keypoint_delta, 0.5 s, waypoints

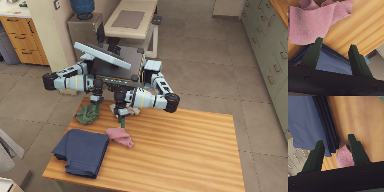R -336 1089 970, -13 81 -57, 19 58 79, 44. L -148 1067 855, -3 94 -34, 41 -29 -86, 49. Base. Camera 2033, 0 69 72, 100 0 0

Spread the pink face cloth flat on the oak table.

R601526503487489495492495489 L577505448542523560486498519 B500500500
